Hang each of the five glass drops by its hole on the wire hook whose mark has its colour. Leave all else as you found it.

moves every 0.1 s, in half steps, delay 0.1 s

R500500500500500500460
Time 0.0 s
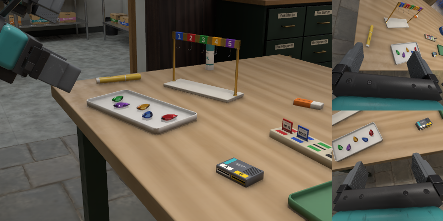C519 R463541405577555532541495409094 L439527503587547516534468411094

R503500503500500500460
R508500509500500500460
R518500518500500500460
R530502527500500500467
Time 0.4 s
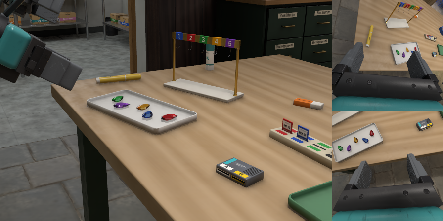C519 R466541407577555532541495409066 L439527503587547516534468411094

R542506540500498503500
R554508551
R562512560501498504500
R570518568500496506500
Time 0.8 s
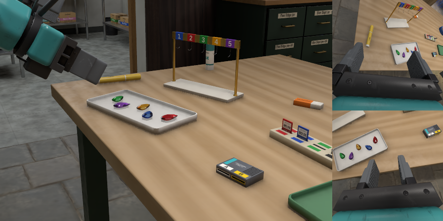C519 R475542416576556533542496409042 L439527503587547516534468411094

R573524571500496506500
R573528571500496506500
R569534567500496506500
R566540561500496506500
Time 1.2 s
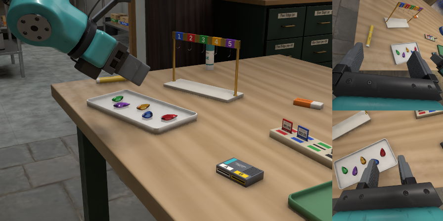C519 R491548432572559535545498411042 L439527503587547516534468411094

R555542550501496504500
R544544541501498504500
R530542530500498503500
R520540520
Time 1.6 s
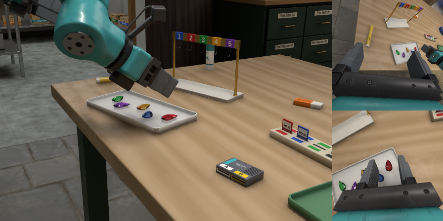C519 R503559443569562537547500412042 L439527503587547516534468411094

R510530510
R504520504
R500512500
hold
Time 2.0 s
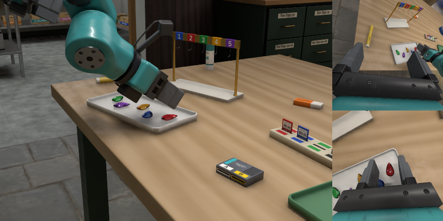C519 R505564445569562537547500412042 L439527503587547516534468411094

hold
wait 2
R500504500500500500489
R500508500
R500514500500498500500
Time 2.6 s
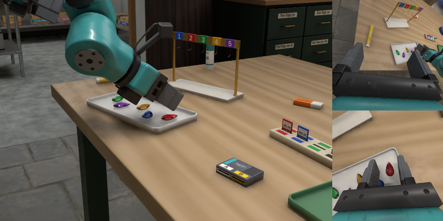C519 R504565444569562537547500412036 L439527503587547516534468411094

R499520501
R499522501500498500500
R500520500
R500516500
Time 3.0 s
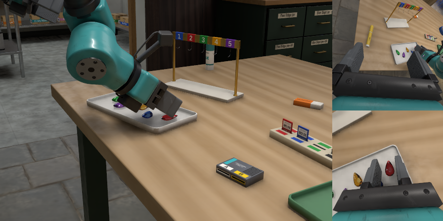C519 R504569445569562538549500413031 L439527503587547516534468411094

R501512501
R500508500
R500506500
hold
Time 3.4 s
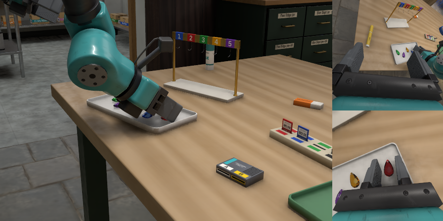C519 R504571445569562538549500413031 L439527503587547516534468411094

hold
R500500500500500500469
hold
hold
hold
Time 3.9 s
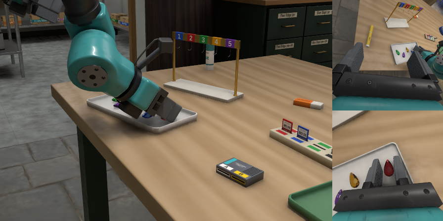C519 R504571445569562538549500413022 L439527503587547516534468411094

hold
hold
R500494500
R499486501
R499472504503498497500
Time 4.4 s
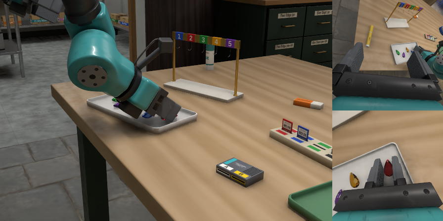C519 R504570445569562538549500413020 L439527503587547516534468411094

R499462510506496492500
R497454517507494484500
R496452524510492479500
R494450534514488475500
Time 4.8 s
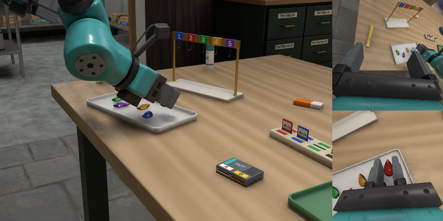C519 R504562447572554543552499414020 L439527503587547516534468411094

R496454541517486472500
R497460545516486470500
R497466548516488470500
R498470552517488469500
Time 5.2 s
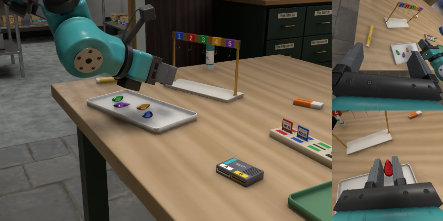C519 R503552457576533555560497420020 L439527503587547516534468411094

R501476552517486469500
R505480554516486470500
R507484555516488473500
R513490552514490477500
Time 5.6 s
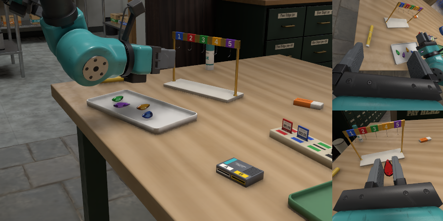C519 R504548467575512565566493425020 L439527503587547516534468411094

R514496545511492480500
R515502538507494484500
R515504530506494489500
R514502520
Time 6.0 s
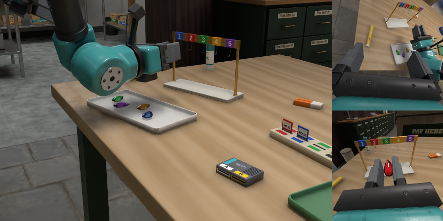C519 R507546477572495570569489428020 L439527503587547516534468411094

R508502511501500499500
R504502504
R501502501
hold
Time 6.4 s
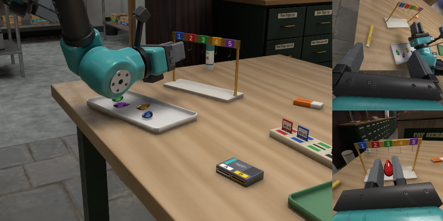C519 R509547480571492570569489429020 L439527503587547516534468411094

hold
hold
R500500506
R500500511
R498502524
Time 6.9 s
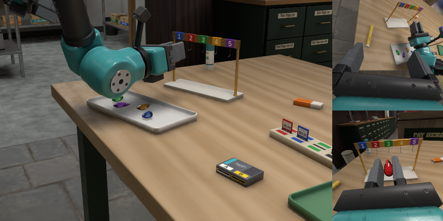C519 R509547481571492570569489429020 L439527503587547516534468411094

R498504533
R500504540
R504504544500502500500
R506504540
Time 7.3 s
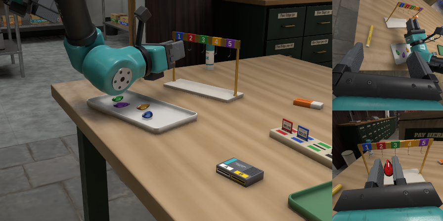C519 R509548489571492570569488429020 L439527503587547516534468411094

R508502528
R508500520
R506500511
R504500504
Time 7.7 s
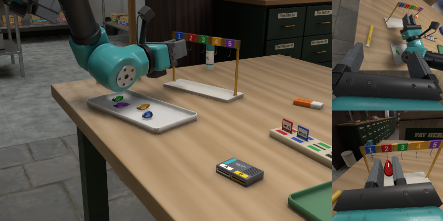C519 R511548495571492570569488428020 L439527503587547516534468411094

R501500501
hold
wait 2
R503502503
R506506506
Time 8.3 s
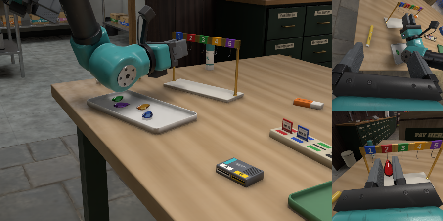C519 R511548495571492570569488428020 L439527503587547516534468411094

R506506506
R504504504
R504504504
R504504504
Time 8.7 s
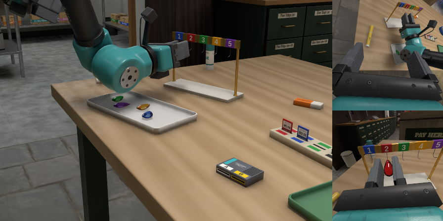C519 R512549496571492570569488428020 L439527503587547516534468411094

R503504503
R503504503
R504504504
R504504504
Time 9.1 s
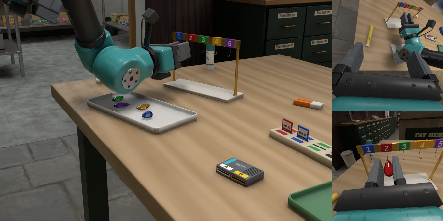C519 R513550497571492570569488429020 L439527503587547516534468411094

R504504504
R504504504
hold
hold
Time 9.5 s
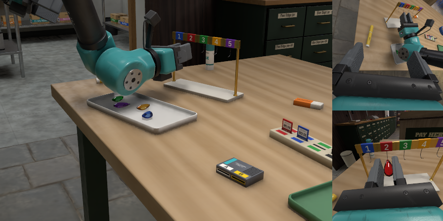C519 R514551498571492570569488429020 L439527503587547516534468411094

hold
R500500500500500500510
hold
hold
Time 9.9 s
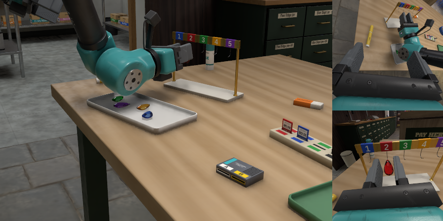C519 R514551498571492570569488429030 L439527503587547516534468411094

hold
hold
hold
hold
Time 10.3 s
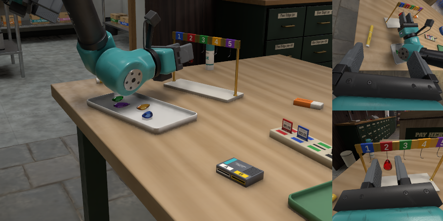C519 R514551498571492570569488429030 L439527503587547516534468411094

hold
R496498496
R489496489500502500500
R479496479497504506500
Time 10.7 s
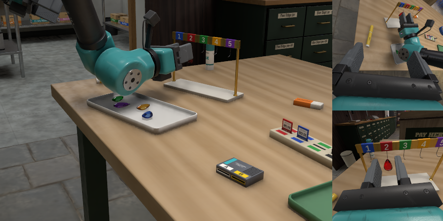C519 R513551497571492570569488428030 L439527503587547516534468411094

R470498470496508513500
R462500462493512518500
R458502457491516523500
R455502455490518527500
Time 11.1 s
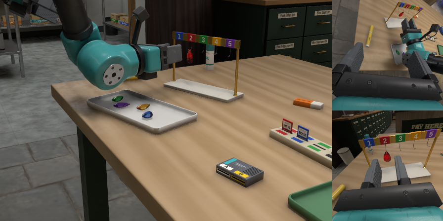C519 R506550490576502565565492424030 L439527503587547516534468411094

R452506457487520530500
R454510456486520531500
R455514457487520532500
R459516459489520531500
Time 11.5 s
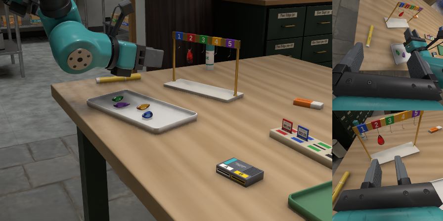C519 R494552479582528550552499415030 L439527503587547516534468411094

R458518460486520531500
R455522460486520531500
R455526460487520530500
R461532463490516527500
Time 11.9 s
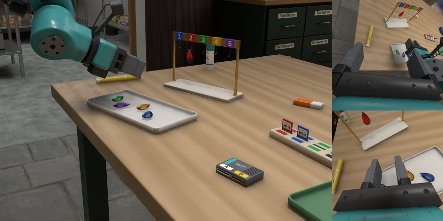C519 R486556471580548536540500409030 L439527503587547516534468411094

R466534469491514523500
R477536477493512518500
R485534484496508513500
R492528491496504507500
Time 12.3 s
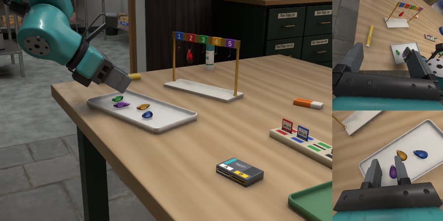C519 R479564464575562524531501405030 L439527503587547516534468411094

R497516497
R500508500
hold
hold
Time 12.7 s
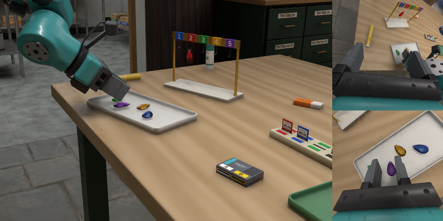C519 R478566464574563523530500405030 L439527503587547516534468411094

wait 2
R501502496
R503504494
R501512496500498500500
R500518497
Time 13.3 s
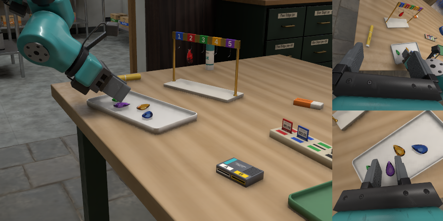C519 R479568463574563524531500405030 L439527503587547516534468411094

R500518497500498500500
R500514500
R500510500
R500506500
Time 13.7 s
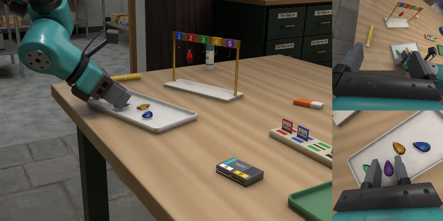C519 R479571463574563524531500405030 L439527503587547516534468411094

R500504500
hold
hold
R500500500500500500469
hold
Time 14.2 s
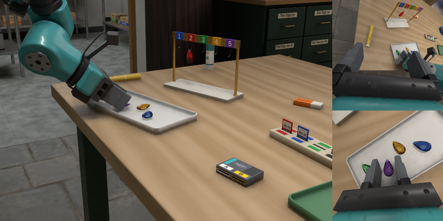C519 R479571463574563524531500405030 L439527503587547516534468411094

hold
hold
hold
hold
R500494500
